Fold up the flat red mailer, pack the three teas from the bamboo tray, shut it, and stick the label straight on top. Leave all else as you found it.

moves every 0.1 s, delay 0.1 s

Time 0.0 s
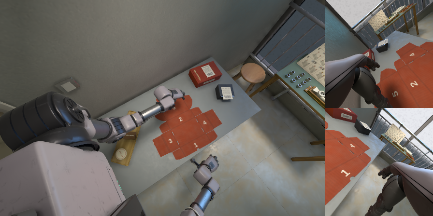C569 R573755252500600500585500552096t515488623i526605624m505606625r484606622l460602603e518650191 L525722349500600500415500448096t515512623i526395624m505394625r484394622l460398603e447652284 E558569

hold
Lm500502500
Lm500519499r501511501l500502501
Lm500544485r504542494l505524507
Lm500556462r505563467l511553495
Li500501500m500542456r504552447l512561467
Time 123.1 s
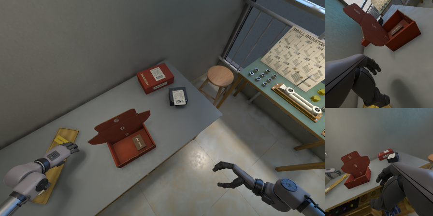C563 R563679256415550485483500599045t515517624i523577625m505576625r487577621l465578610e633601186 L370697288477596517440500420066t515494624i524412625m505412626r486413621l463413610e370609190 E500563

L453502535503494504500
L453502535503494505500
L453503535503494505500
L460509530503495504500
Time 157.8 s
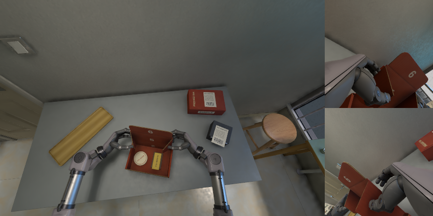C563 R507679296401512500501505600043t515514624i523571625m505572625r489544602l463588609e553652192 L459678297599513503503496400047t517484624i523422625m505422625r487425616l466425609e410646195 E500563

R483496504t500509499i500498500m500497500r498522519 L519500499t500481497i499512499m500508500r500499505l501503500
R487498504m500497500 L515500502t500486497i499512498m500509499l501506500
R495500503t501506500i500497500m500497500r500500501 L505500503t501488497i499512498m500508499r500502500l501507500
R498500503t501507500i500496500m500496500r500498500 L502500502t501488497i499512498m500508499r500503500l501507500
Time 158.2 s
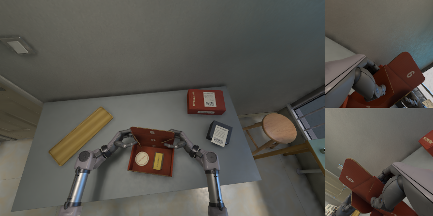C563 R503678297400509500500505600032t515521623i522569625m505569625r488566621l463588609e549652194 L464678298600509499500495400022t516468622i522432624m505431624r487424621l467430609e415648196 E500563

Rt501507499i500495499m500496500 Lt501487496i499511498m500507499l501505500
Rt501508499i500495499m500496500r500497500 Lt501487496i499510498m500506500r500503500l501505500
R500500500t501509499i500495499m500496500r500497500 L500500500t501486495i499510498m500505499r500503500l501504500
Rt501509498i500496499m500497499r500497500l500499500 Lt502486495i499510498m500505499r500503500l501504500
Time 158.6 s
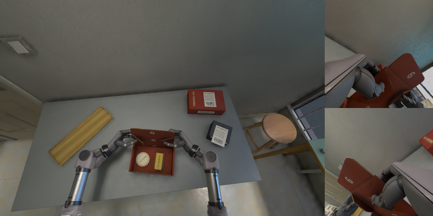C563 R502678297400509500501505600020t515528623i522563624m505564625r488562621l463588609e548652194 L464678298600509499499495400009t516462621i522438624m505437624r487427621l468436609e415648197 E500563

Rt501509498i500495499m500496499r500497500 Lt502485495i499511497m500506499r500503500l501504500
R499500502t501509498i500495499m500496499r500497500 L501500501t502485495i499511497m500506499r500503500
Rt501508498m500496500 L502499502t502484494i499512497m500506499r500503500l501503500
Rt501509498i500496500m500497500r500498500 Lt502484493i499511497m500506499r500503499l501503500
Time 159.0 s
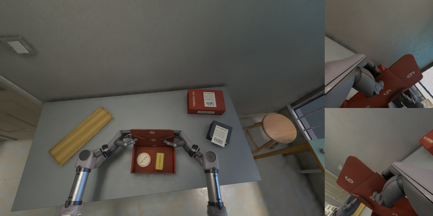C563 R502678298400509500501505600008t515536622i521558623m505559624r488559621l464584611e548652195 L464678298600509499499495400001t516458621i521442623m505442623r487431621l469441609e415648197 E500563

Rt501508498i500495499m500497500r500497500 L501500500t502483492i499512496m500506499r500503499l501503500
Rt501509497i499493498m500496499r500497500 Lt502482492i499512496m500506499r500503500l501503500
Rt501511497i499492498m500495499r500496500 Lt503481491i499512496m500506498
Rt502513496r500497499 Lt503480491i499512496m500507498l500503499
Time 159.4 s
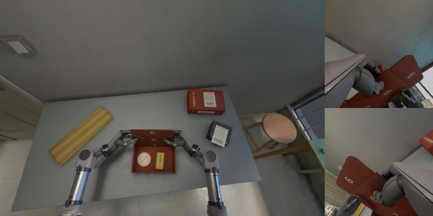C563 R502678298400509500501505600005t515536622i521556624m505557624r488557622l464584611e548652195 L464678298600509499499495400000t515459622i521444624m505444624r488435621l470444609e415648197 E500563

Rt502515495i499492497m500495498r500497499 Li499512496r500502500l500503499
Rt503517494i499490497m500494498r500496498 L501500499t503478490r500503500l500503499
R498502499501500500500t503518493i499490496l499503499 L501502498502500500500i499513495m500507497l499501500
R499504496504500500500t503519493i499489496m500494498 L501504496504500500500
R499505491509500500500t503521491i499488495m500493497r500497499 L502505491509500500500m500508497r500502499l499501500
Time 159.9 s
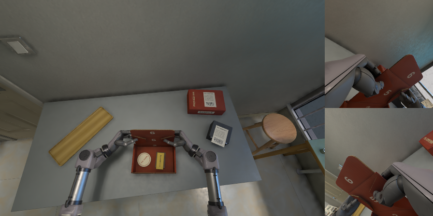C563 R502678298400509501501502600004t516536622i521556624m505556625r488556621l464584611e549652195 L464678298600508499500499400000t516459622i521444624m505444624r488438621l470444609e415648197 E500563

R498505485514500500500t502522491i499487495 L502506485514500500500r500502499l500502499
R498506482516500499500 L501506482516500500500
R498507481517500499500t502523490i499485494m500492497 L501507482517501501500
R498508482517499499500 L501509482517501501500
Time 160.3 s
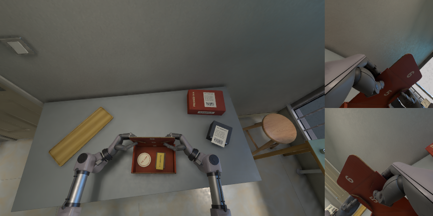C563 R506679295400508501499479598004t516537622i521556624m505556625r488556622l464584611e558652196 L467679295600508503501521402000t517459622i521444624m505444625r488439620l470445609e419647197 E500563

R498509483517499499500 L501509482517500500500m500507497l499499500
R498508484515500499500 L501509484515499500500
R498507486513501500500 L501508486513500501500
R498506491508500500500 L501506491508500501500
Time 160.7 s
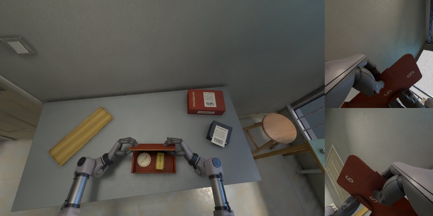C563 R502681286400508505501458591004t516537622i521556624m505556625r488556622l464584611e556652192 L464681286600507503500543410000t517459622i521444625m505444625r488439620l470444609e413647196 E500563

hold
hold
L501504499498501500500t500484493i499511496m500506497
L501504499496501501500t500494498i500504499m500502499
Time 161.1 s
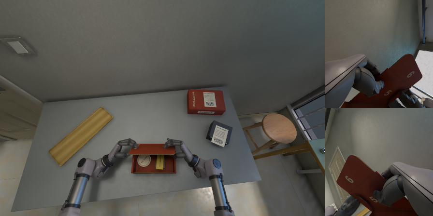C563 R502681285400508505501455589004t516537622i521556624m505556625r488556622l464584610e556652192 L464681286600507503500544410000t516459622i521444625m505444625r488439620l470444609e414647196 E500563

L500505498495500501500t500501500i500499500m500499500
L499506497495500501500r500499500l500499500
L498507497495500501500t500501500i500499500r500498500l500499500
L497507497495500501500t499501500m500500499
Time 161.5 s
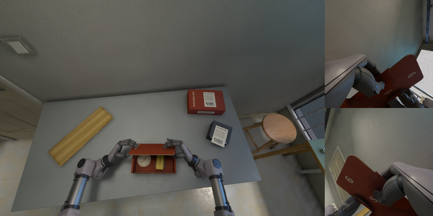C563 R502681285400508505501455589004t516537622i521556624m505556625r488556622l464584610e556652192 L464682285600507502499539408006t517461622i522441625m505441626r488439620l469441609e413647195 E500563

L496507497t499502499i500498499m500499499r500496500l500499500
L495507497t498507500i501494499m500494499r499493501l499497499
L494506497t498513501i501489499m500490499r499489501l498492500
L493505498t497519501i501485500m500488499r499488501l497486499
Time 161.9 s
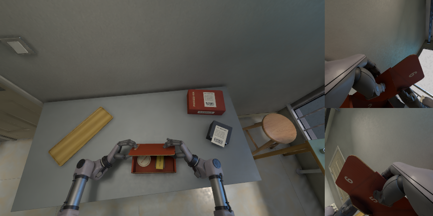C563 R502681285400508505501455589004t516537622i521556625m505556625r488556622l464584610e556652192 L462683284600508502499537407019t516469623i522435624m505434625r487431621l468435609e412647195 E500563

L491502498t498522501i501488501m500487500r499488501l497487500
L488501499t499523500i501490501m500489501r499487501l497487500
Rt502522490m500491495 L483501500t500511501i501491501m500490501r499487500l498490500
L478500501t501506500i501490500m500490500r499488500l498490500
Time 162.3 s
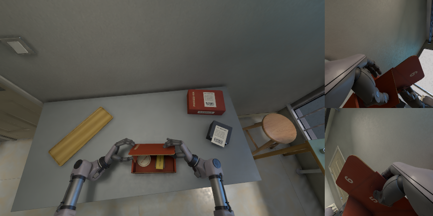C563 R502681285400508505501455589004t516537622i521556625m505556625r488556622l464585610e556652192 L457684284600508502499537407059t514494624i523420625m505420625r486415622l465419609e409646195 E500563

L475499501t501502501i501491500m500491500r499490500l499495501
L475498501500501501500r500495500
L485491503501503503500r500499500l500500501
L497481505503505505500r500502500l499498499
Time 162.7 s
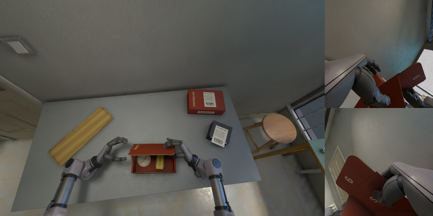C563 R502681285400508505501455589004t516537622i521556625m505556625r488556622l464585610e556652192 L448683285599510501497537407069t515496625i524411625m505411625r485406622l464413610e403643198 E500563

L504469508505508509500
L506462509506510512500r500503500
L506457511506511513500r500503500
L507457511506511513500
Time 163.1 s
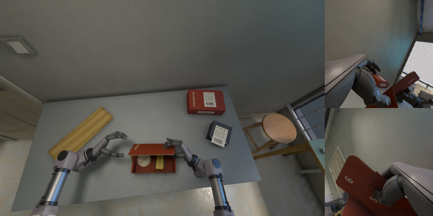C563 R502681285400508505501455589004t516537622i521556625m505556625r488556622l464585610e556652192 L450668288596526488478542412070t515496625i524411625m505411625r485410622l464414610e395639199 E500563

L508459510506510513500
L511463508505509511500
L520471506504508509500
L529480503503506506500
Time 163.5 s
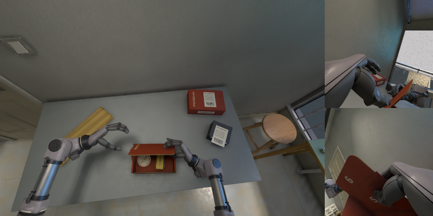C563 R502681286400508505501455589004t516537622i521556625m505556625r488556622l464585610e556652192 L455653292588543478459543420070t515496625i524411625m505411625r485411622l464414610e392637204 E500563

L540489500502503503500
Rt501522491i499484493r500498499 L546497498501501501500
L550500497
L551501497
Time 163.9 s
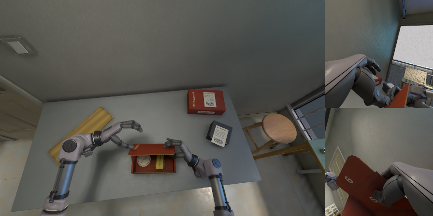C563 R502681285400508505501455589004t515537622i521556625m505556625r488556622l464585610e556652192 L477651291586546477455544422070t515496625i524411625m505411625r485411622l464414610e413648204 E500563

L550501497
L547501497
L537501498
L526501498
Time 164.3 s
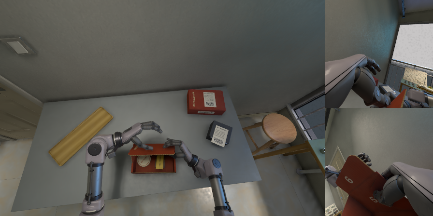C563 R502681285400508505501455589004t515537623i521556625m505556625r488556622l464585610e556652192 L493651290586545477456544422070t515496625i524411625m505411625r485411622l464414610e442653203 E500563

L513501499
hold
hold
hold
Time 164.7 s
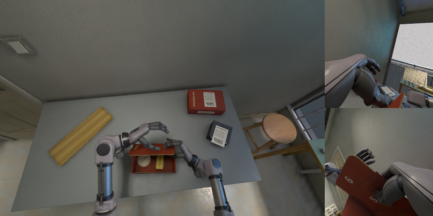C563 R502681285400508505501455589004t515537623i521556625m505556625r488556622l464585610e556652192 L497651290586546477455544422070t515496625i524411625m505411625r485411622l464414610e447652203 E500563

hold
L499503494500499500500
R500503499498500499500 L498506487500498500500
R500504498494500499500 L498510482500497500500
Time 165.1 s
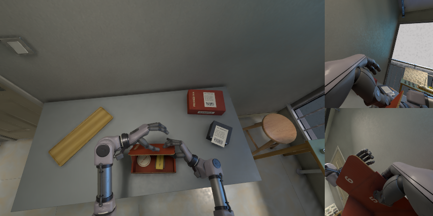C563 R502681285400508504500456590004t515537623i521556625m505556625r488556622l464586610e556652192 L496653287586546478457544421070t515496625i524411625m505411625r485411622l464414610e447652199 E500563

R500505499489500499500 L498511482501496499500
R500505500488500499500 L498513482502493499500t500501499
R500505501489501499500 L497514483504490500500t500503499
R500504501492501500500t504525489i499488494 L496513485506488502500t499505499
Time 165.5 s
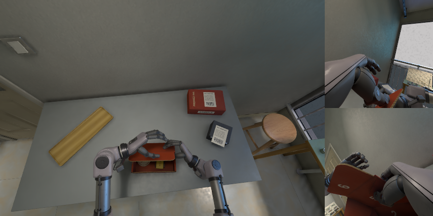C563 R502682285400509503500469595004t512535623i521552623m505556625r488560623l464586610e555651189 L495657281588546488465547419064t516491624i524411625m505411625r485411622l464414610e447651187 E500563

L495513487508487504500t499507500
Rt508526489i499491496 L494513489509486505500t498509500
L494514491510486505500t497511499
R500499502t510526489i500493497r500491497 L495516493511487505500t496513499
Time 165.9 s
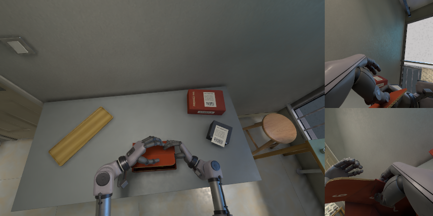C563 R502683285400509503500472596005t510533623i521550623m505556625r488562624l464586610e554651189 L493662277585551511478555420063t518489625i524411625m505411625r485411622l464414610e451646173 E500563

Rt511527489i500494497 L495519496511489506500t495514499
L496520499510492506500t494515499
Rt512528488 L498517502508495505500t492515498
L500505501503499502500t491515498
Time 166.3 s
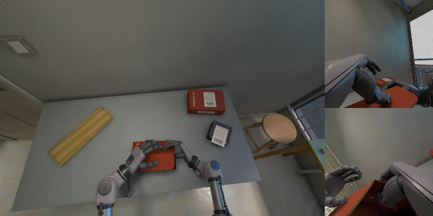C563 R502683285400509503500472596005t511533623i521550623m505556625r488562623l464586610e554651189 L491668277579554529483564425066t519492625i524411625m505411625r485411622l464414610e452643168 E500563

R501498500501500500500t512528488 L501494499497502498500t491515497
R500498499506500500500 L501489499494503497500t492512498
R500499499509500500500r500493497 L501490500494503497500t494508498
R501499500506500500500i499491496r500494498 L501494500t496504499
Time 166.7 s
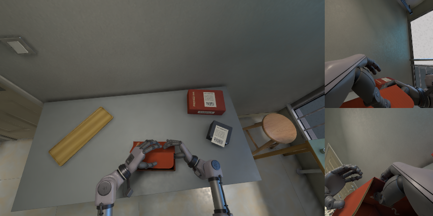C563 R502682285400509504500463593005t514535623i521553624m505556625r488559622l464586610e555651190 L492664276582553522483559421077t511503623i524411625m505411625r485411622l464414610e453643168 E500563

L500498500499501499500t498502499
Rr500497499 L500500500t499500500
Lt500499500
Lt501498500
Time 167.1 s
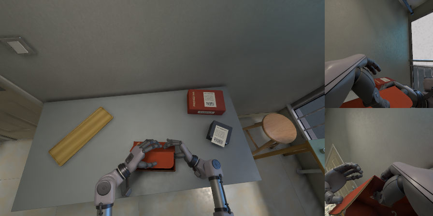C563 R502682285400509504500462592004t515535623i521553624m505556625r488559622l464586610e555651191 L491664276582552522483559421075t511501623i524411625m505411625r485411622l464414610e453643168 E500563

Rt506520492i499492496m500493496r500497499 Lt502497500
R501501499501500500500t502507498i500497499m500498499r500499500l500501500 Lt502496500
R502501498504501500500t500499500i500501500m500501500r500501500 Lt501496500
R503502498505501500500
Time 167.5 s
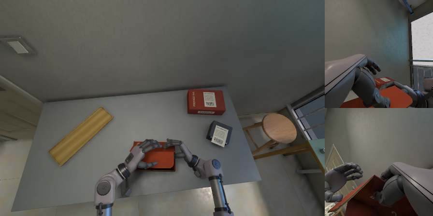C563 R502682285400509505501459591007t514534623i521555624m505557625r488559622l464586610e556651191 L491664276582553521483559421070t515496623i524411625m505411625r485411622l464414610e453644168 E500563

R505503498505500500500t500499500m500501500r500501500l500501500
R507503498505500500500t500499500i500500499r500501500l500501500 Lt499499500
R509502498504500500500t500498500i500502500m500502500r500503500l499503499
R510502498t501494500i501509500m500508499r499508500l499506498
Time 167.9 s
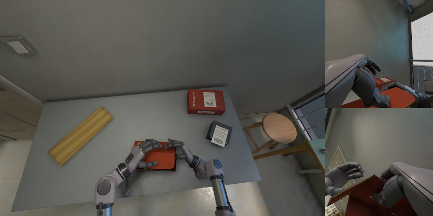C563 R505683284400508506501453588013t514530624i521557624m505559626r488561622l463587610e559652192 L492664276582552522483559421067t516493624i524411625m505411625r485411622l464414610e453644168 E500563

R511502499501500500500t501489500i501515500m500513499r499508499l498509497 Lt498501500
R513503499t501485500i502517501m500514500r499508499l498509496
R516502499t501483499i501514501m500513500r499510500l498508497 Lt498503501
R519501499t501482499i501511501m500511501r499511500l499507497
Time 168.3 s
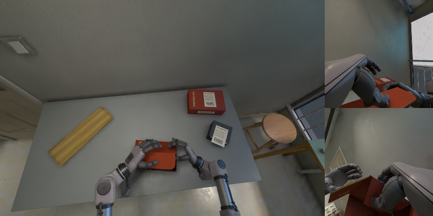C563 R510684284401508506501452588045t515514624i523575625m505574625r487571622l462596606e563651193 L492664276582552522483559421066t516492624i524411625m505411625r485411622l464414610e453644168 E500563

R521500500i501509500m500510500r499512500l499506497
R523500500t500497501r499509500 Lt498503500
R524500501t499504501
R525500501t499506501 Lt497503500
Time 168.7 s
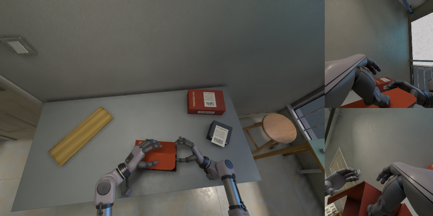C563 R521684284400508506501452588063t515506624i524584625m505584625r486584622l460602603e571650194 L492664276582552521483559421068t516494625i524411625m505411625r485411622l464414610e453644168 E500563

R523499501 Lt497504500
R515500501
Lt497503499
R500500500
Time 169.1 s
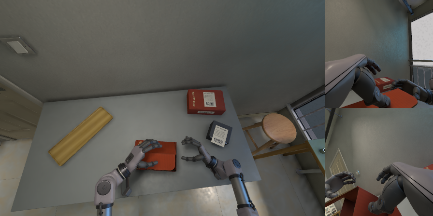C563 R526684284400508506501452588060t515509624i524584625m505584625r486584622l460602603e576649195 L492664276582552521483559421070t515496625i524411625m505411625r485411622l464413610e453644168 E500563

hold
R500500501501500500500t500501500i500498500m500498500r500498500l500499501
R499501508506497496500t500505500i499495500m500495500r500495500l501496502
R498501516512494492500t500508500l501494503
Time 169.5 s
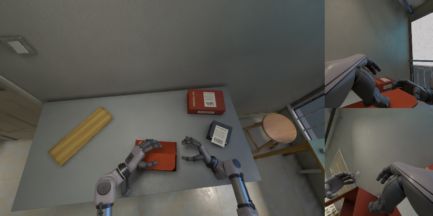C563 R526684285401510505499449586057t515510624i524582625m505582625r486582622l461600604e576649197 L492664276582552522483559421070t514496624i524411625m505411625r485411622l464413610e453644168 E500563

R497501524518492488500t500509500i500495500m500495500r500495500l502493503 Lt499502500
R496501526521491486500t500503500i500495500m500495500r500495500l501494503 Lt499501500
R496501528522490485500t500503500i500495500m500495500r500495500l501494502
R496501528522490485500t500501500i500499500m500499500l501494502
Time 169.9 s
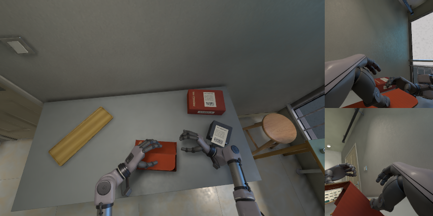C563 R525685295404529497477429567044t515517624i523576625m505576625r487576622l462593608e575649214 L492664276582552522483559421070t514496624i524411625m505411625r485411622l464413610e453644168 E500563

R496501527522490485500t501510499i500496500m500499500l502492502 Lt499501500
R495502526522490485500t500501500i500499500m500499500
R491502524520491486500t500502500i500498500l502493501 Lt500501500
R485502520517492488500t499497500i500501500l502492500
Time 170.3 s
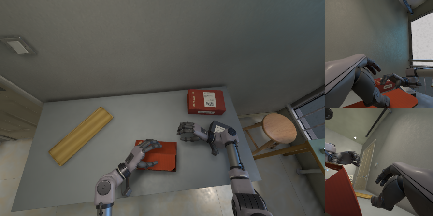C563 R522687306413549497454420538038t515521624i523573625m505575625r487575622l464584610e571646231 L492664276582552522483559421070t514496624i524411625m505411625r485411622l464413610e453644168 E500563

R479503514513493491500
R473504509510495493500l501496500
R465505504507497495500t500499500l501497500
R458505500504498497500
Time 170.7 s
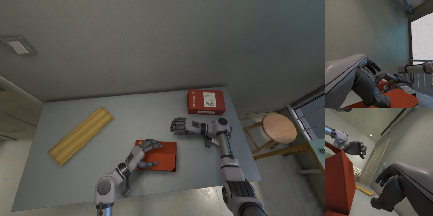C563 R511689311419559499443421521040t515519624i523574625m505574625r487575622l466577610e562646238 L492664276582552522483559421070t515496624i524411625m505411625r485411622l464413610e453644168 E500563

R454505497 Lt499501500
R454505495 Lt499501500
R462505495
R475503497
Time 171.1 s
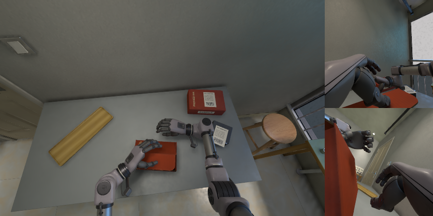C563 R493691309419559498442421520040t515519624i523574625m505574625r487575622l466575610e550646237 L491664276582552522483559421069t515495624i524411625m505411625r485411622l464413610e453644168 E500563

R488501499
hold
hold
hold
Lt499502500
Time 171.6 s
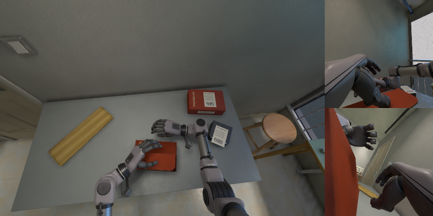C563 R490691309419559499442421520040t515519624i523574625m505574625r487575622l466575610e548646237 L491664276582552521483559421069t515495625i524411625m505411625r485411622l464413610e453644168 E500563

R500501499
R500504494501501500500
R500508489 Lt498502500
R501511486
R501511488
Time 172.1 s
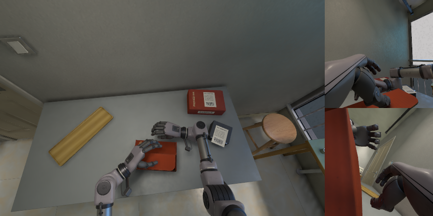C563 R490694305419559500442421519040t515519624i523574625m505574625r487575622l466575610e548647234 L492664276582552521483559421069t515496625i524411625m505411625r485411622l464413610e453644168 E500563

R500511491 Lt499502499
R499510494500500499500 L501501500500501500500
R500506498 L502506499498505499500
R500503498500500500500 L501512497497509499500
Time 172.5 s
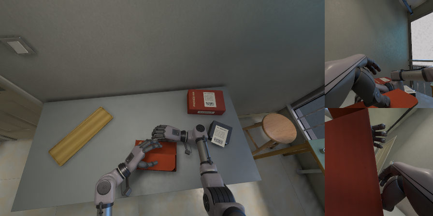C563 R490698303420560500441421519036t514523624i523574625m505574625r487575622l466575610e548648233 L492665276583552518481558421070t515496624i524411625m505411625r485411622l463413610e452644169 E500563

Rt501495501 L500517495500506500500
L499519493504500501500
Rt502494501 L500521492506497503500t497501500
Rt502493501 L500521494507496504500t496500500
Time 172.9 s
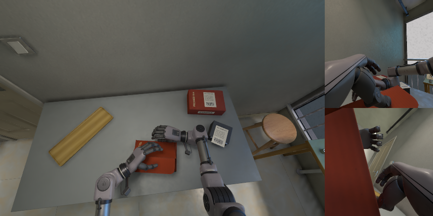C563 R490698303420560500441421519036t514523624i523574625m505574625r487575622l466575610e548648233 L492672273583553517477560423071t517497624i524411625m505411625r485411622l463413610e447645169 E500563

L501520498504497505500
Rt503492501 L502518501500500506500t494498500
Rt503492501 L504515505493503507500
Rt503491501 L504513507488505508500t493497500
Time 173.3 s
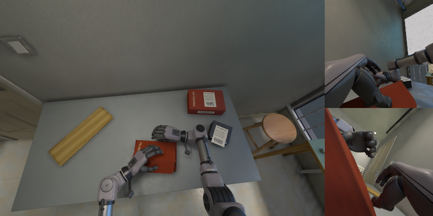C563 R490698303420560501442421519037t514522624i523574625m505574625r487575622l466575610e548648233 L493680273579560516473557422072t518498624i524411625m505411625r485411622l463413610e450645170 E500563

R500502498t503491501 L503512508486506507500t493496500
Rt503491501 L503511508485507506500t492495500
Rt504490501 L503511508485508505500
L503511507486508505500t492494500
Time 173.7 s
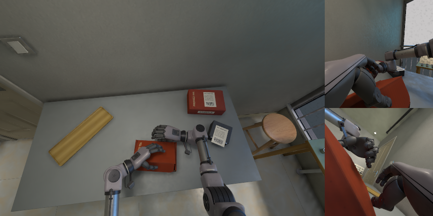C563 R490698303420560501442421519038t514522624i523574625m505574625r487575622l466575610e548648233 L494685275574567493460535415073t517499624i524411625m505411625r485411622l463412610e456648180 E500563

Rt504489501 L503511507487508504500t492493500
L503510507488508503500t492492500
Rt504489501 L501506505493505502500t492491500
Rt504488501
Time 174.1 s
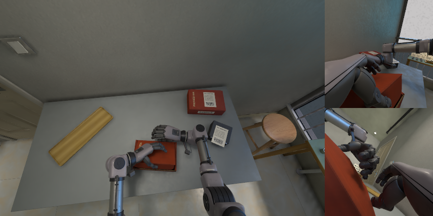C563 R490697303420560501442421518038t514521624i523574625m505574625r487575622l466575610e548648233 L495689276570567475451519415073t516499624i524411625m505411625r485411622l463412610e457650189 E500563

Lt492490501
Lt492489501
Rt505488501 L501500504
L501501505t492488500
Rt505488501 L501502506
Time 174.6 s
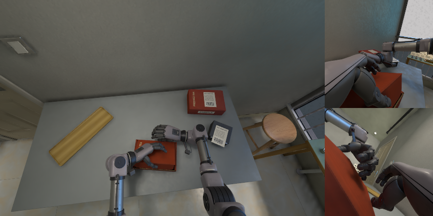C563 R490697304420560501441421518039t514520624i523574625m505574625r487575622l466575610e548648233 L495689276569568475451518415072t516499625i524411625m505411625r485411622l463412609e457650189 E500563

L501503505503501500500t492487500
Rt507487500 L501503504505501500500
L501504501507501499500t491487499
L501505499508501499500t491486499
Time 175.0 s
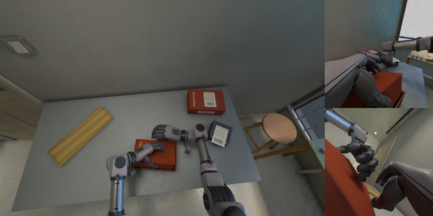C563 R490697304420560501442421518039t513520624i523574625m505574625r487575622l466575610e548647233 L495690275569569478451522415072t516498624i524411625m505411625r485411622l463412609e457649188 E500563

Rt509487501 L501507498509501499500
L500507496508501499500t491487500
Rt510487501 L499507493502501501500
L498506491495502504500t493488500
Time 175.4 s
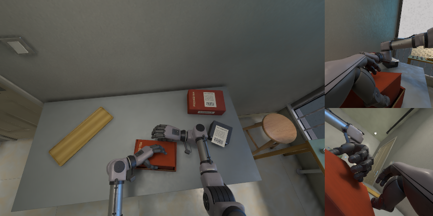C563 R490697304420560501442421518040t515519624i523574625m505574625r487575622l466575610e548647233 L494693273569570483451527417067t513493625i524411625m505411625r485411622l463412609e456649184 E500563

L498506491495502503500
L499506492t495493499
L499509490500501501500t497495499
Rt504488501 L500511490501501502500t498496499
